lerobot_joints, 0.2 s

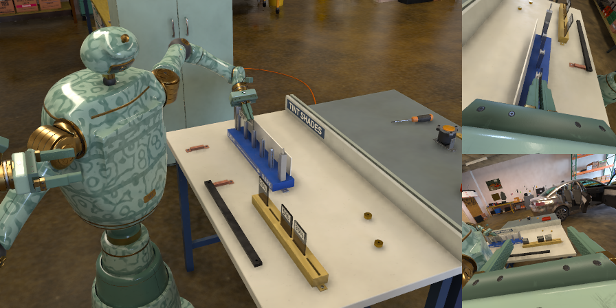R joints -3 48 74 132 -76 99 -47, 255 -350 478, 58 81 -7, 81 -58 3, 110. L joints 79 120 -113 78 -38 82 -140, 184 625 156, 61 -50 -62, -63 -78 0, 4. Torso joints 390. Base. Camera 1016 -932 1025, -44 74 -51, 86 50 -2
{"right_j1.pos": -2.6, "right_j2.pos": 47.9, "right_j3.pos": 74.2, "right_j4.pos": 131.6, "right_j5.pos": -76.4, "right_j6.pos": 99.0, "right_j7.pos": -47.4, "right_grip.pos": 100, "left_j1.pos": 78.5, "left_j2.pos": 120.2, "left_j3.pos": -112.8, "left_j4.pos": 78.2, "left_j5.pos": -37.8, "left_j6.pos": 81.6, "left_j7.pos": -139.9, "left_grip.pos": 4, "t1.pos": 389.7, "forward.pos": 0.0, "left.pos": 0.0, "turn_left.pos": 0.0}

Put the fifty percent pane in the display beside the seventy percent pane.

{"right_j1.pos": -2.6, "right_j2.pos": 47.9, "right_j3.pos": 74.1, "right_j4.pos": 131.6, "right_j5.pos": -76.4, "right_j6.pos": 98.9, "right_j7.pos": -47.4, "right_grip.pos": 100, "left_j1.pos": 79.8, "left_j2.pos": 119.2, "left_j3.pos": -115.2, "left_j4.pos": 77.4, "left_j5.pos": -37.0, "left_j6.pos": 80.6, "left_j7.pos": -140.8, "left_grip.pos": 0, "t1.pos": 389.7, "forward.pos": 0.0, "left.pos": 0.0, "turn_left.pos": 0.0}
